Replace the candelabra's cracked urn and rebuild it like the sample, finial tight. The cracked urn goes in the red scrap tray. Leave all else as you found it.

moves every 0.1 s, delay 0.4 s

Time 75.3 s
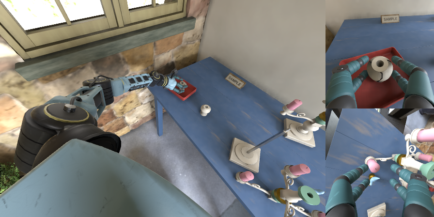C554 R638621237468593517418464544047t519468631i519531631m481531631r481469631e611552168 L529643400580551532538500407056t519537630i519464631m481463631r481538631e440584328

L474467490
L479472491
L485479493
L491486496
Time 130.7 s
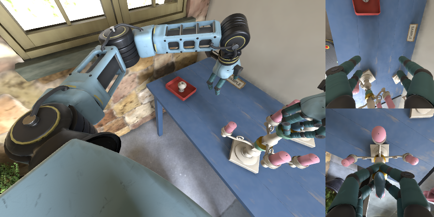C555 R596585294500600500582500443002t519491630i519509630m481509630r481491630e606518218 L560589348530593522575463555080t518548631i519452631m481451631r481548631e468548337

Ri500501500r500499500
Rt500501500i500499500r500501500
R499499499500487500500
R499500500500465499500
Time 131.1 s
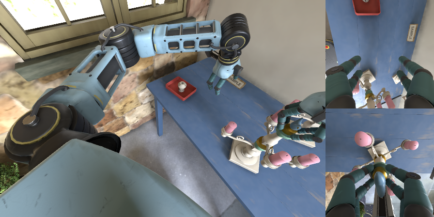C555 R596585294500600500557500418026t519479631i519521631m481520631r481479631e605516218 L560589348530593522575463555080t518548631i519452631m481451631r481548631e468547337

R499500500500443499500e505510501
R499500500500431500500
R499500499500426500500e506511500
R500500499500425500500
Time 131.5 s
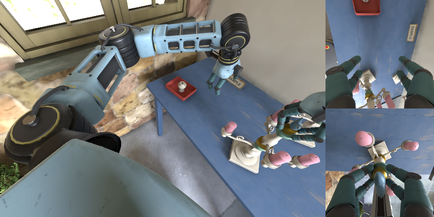C555 R596585294500600500563500422025t519480631i519521631m481521631r481479631e605516219 L560588348530593522575463555080t518548631i519452631m481451631r481548631e468547337

R499500499500424500500
R500499499500424500500e505511501
R499499499500424500500
R499499499500424500500
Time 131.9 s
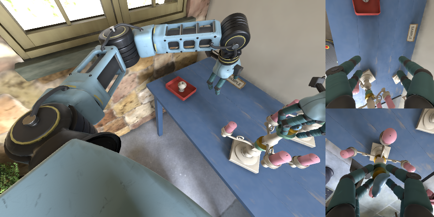C555 R596585294500600500599500487025t519480631i519521631m481521631r481480631e607519218 L560588348530593522575463555080t518548631i519452631m481451631r481548631e468547337

R499500499500424500500e503509503
R500500499500425500500
R500499499500425500500
R499499499500424499500e503509502
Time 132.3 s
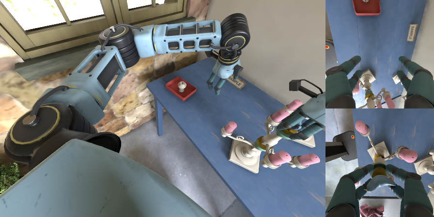C555 R596585294500600500574500567025t519480631i519521631m481521631r481480631e609523218 L560588348530593522575463555080t518548631i519452631m481451631r481548631e468547337

R499499499500424499500
R499500499500424499500e502507503
R499500499500424500500
R499499499500424500500
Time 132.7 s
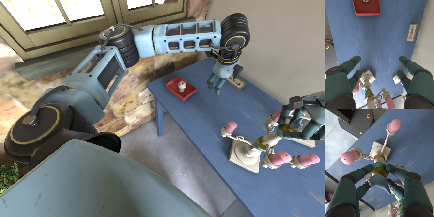C555 R596585294500600500509500600025t519480631i519521631m481521631r481480631e610526218 L560588348530593522575463555080t518548631i519452631m481451631r481548631e468547337

R499499499500425500500e501507503
R499499499500425499500
R499500499500424499500
R499500499500424499500e501506503
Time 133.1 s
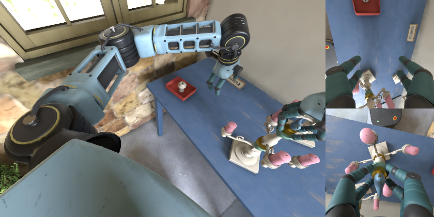C555 R596585294500600501422500563025t519480631i519521631m481521631r481480631e611529218 L560589348530593522575463555080t518548631i519452631m481451631r481548631e468548337

R499499499500424499500
R499499499500424499500
R499499499500424499500t500505500i500490500m500490500r500510500e501506502
R499499499500424500500
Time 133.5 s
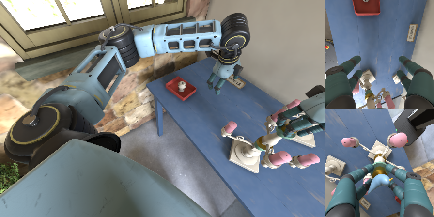C555 R596585294500600500400500493025t519480631i519521631m481521631r481480631e612531218 L560588348530593522575463555080t518548631i519452631m481451631r481548631e468547337

R499500499500437500500t500505500i500495500m500495500r500505500
R499500499500460500500t500505500i500496500m500496500r500504500
Rt500502499i500495498m500497499r500504499
Rt500505497i500488495m500490496r500511496
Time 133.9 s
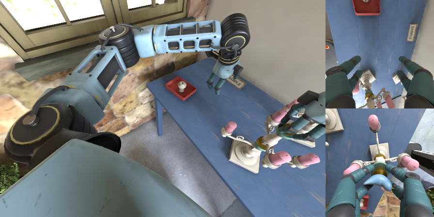C555 R596585294500600500450500414018t519482631i519516631m481517631r481484631e612533219 L560588348530593522575463555080t518548631i519452631m481451631r481548631e468547337

Rt500511495i500480491m500482492r500519491
Rt500513494i500478489m500480490r500521489
R499498500500504500500t500509497i500484493m500485493r500515493
R499498500500524500500t499505498i500488495m500489495r500512495e498494501
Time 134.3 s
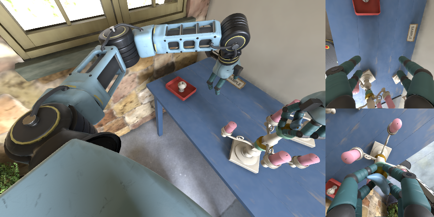C554 R596585294500600500493500400009t519487631i519513631m481511631r481488631e613535219 L560588348530593522575463555080t518548631i519452631m481451631r481548631e468547337

R499498500500547500500t499505498i500487494m500488494r500512494
R499498500500565500500t499507497i500486493m500487493r500514493
R499498500500573500500t500505498i500488495m500489495r500511495e498493501
R499498500500576500500t500506498i500487494m500488494r500513494
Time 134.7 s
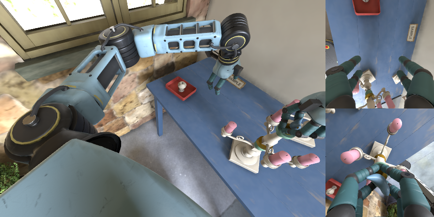C554 R596585294500600500491500400000t519492629i519508630m481508629r481492630e613535219 L560588348530593522575463555080t518548631i519452631m481451631r481548631e468547337

R499498500500576500500t499507497i500486493m500487493r500514493
R499498500500576500500t499507497i500485493m500486493e498494501
R499498500500576499500i500486493m500487494
R499498500500576499500t499506498i500487494m500488495r500513494e497491501
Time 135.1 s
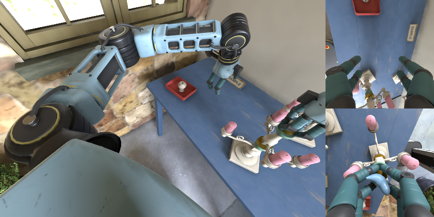C554 R596585294500600500437500423001t519491629i519508630m481508630r481492630e612533219 L560588348530593522575463555080t518548631i519452631m481451631r481548631e468547337

R499498499500576500500r500512495
R500498499501576500500i500488495m500489495e497491500
R500499499501576500500t500505498i500489495m500490495r500511495
R499499499500576500500i500491496m500491496r500510496e496491501
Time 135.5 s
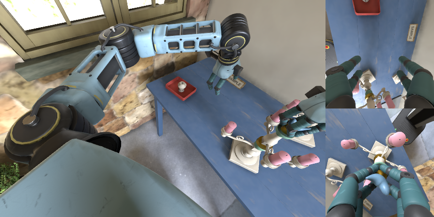C554 R595585294500600500400500509000t519491629i519508630m481508630r481492630e612531219 L560589348530593522575463555080t518548631i519452631m481451631r481548631e468547337

R499499499500576500500t500503499i500492497m500493497r500508497
R499499499500576501500i500493497r500507497
R499499499500576500500t499502499i500494497m500494498r500507497e496491501
R499499499500576500500i500495498m500495499r500506498
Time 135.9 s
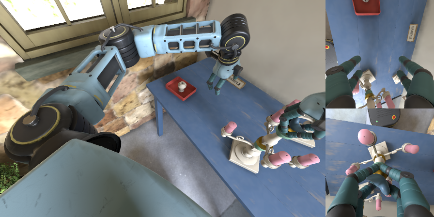C555 R596585294501600500442500581001t519491630i519508630m481508630r481492630e611529218 L560589348530593522575463555080t518548631i519452631m481451631r481548631e468547337

R499499499500576500500m500496498r500505498
R499499499501576500500t499502500m500496498e495490501
R499499499501576500500i500495498r500505498
R499499499501576500500
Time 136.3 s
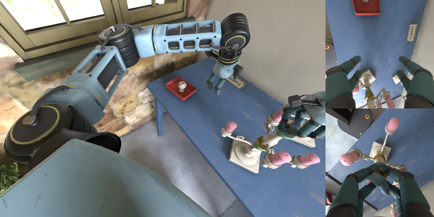C555 R596585294500600500524500597002t519491630i519508630m481508630r481492631e610526218 L560588348530593522575463555080t518548631i519452631m481451631r481548631e468547337

R499499499500576500500i500496499m500496499e494489502
R499499500500576500500t500501500i500497499m500497499r500503499
R499499500500576500500m500498499e493487503
R499499500501576500500t500498500i500500499m500501500r500499500
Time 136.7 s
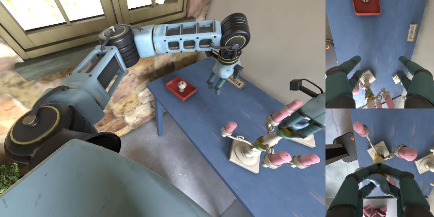C555 R596585294501600500589499545002t519490630i519508630m481509630r481492631e609522218 L560588348530593522575463555080t518548631i519452631m481451631r481548631e468547337

R499499500501572500500t500493500i500507500m500507500r500493500e492488502
R499499500501552500500t499490500i500511500m500510500r500489500
Rt499491500i500510500m500510500r500489500
Rt500495500i500509500m500508500r500491500
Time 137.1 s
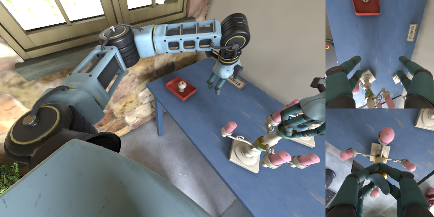C554 R596585294500600500596500471003t519490631i519509631m481509631r481491631e607519219 L560588348530593522575463555080t518548631i519452631m481451631r481548631e468547337

Rt500499500i500504500m500503500r500496500
Ri500501500r500499500
hold
R499500499500487500500i500499500r500501500
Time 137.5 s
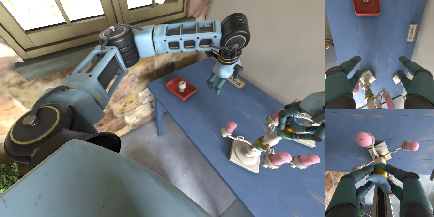C555 R596585294500600500558500418023t518480631i519519631m481519631r481481631e605516218 L561588348530593522575463555080t518548631i519452631m481451631r481548631e468547337

R499501499499464500500
R499501498499443500500e506510502
R500501498499430500500
R500500498500426500500
